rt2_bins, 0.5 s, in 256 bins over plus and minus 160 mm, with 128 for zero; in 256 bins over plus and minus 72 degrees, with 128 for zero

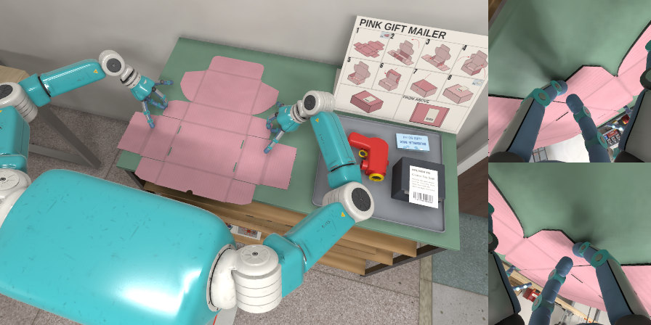R 541 -194 843, -2 59 -81, -100 -4 -1, 126, tips 0 -94 110, 14 0 127, 0 92 111, -4 0 121. L 528 187 843, 3 -57 -82, 100 5 0, 126, tips 0 95 109, 13 0 127, 0 -92 111, -4 0 121. Base. Camera -16 -289 1723, 42 15 -90, 29 -96 -2

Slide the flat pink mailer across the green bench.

0 126 151 161 128 129 128 0 128 128 128 126 128 126 128 128 128 128 128 128 129 105 161 128 128 128 0 128 128 128 132 128 129 128 128 128 128 128 128 128 128 128
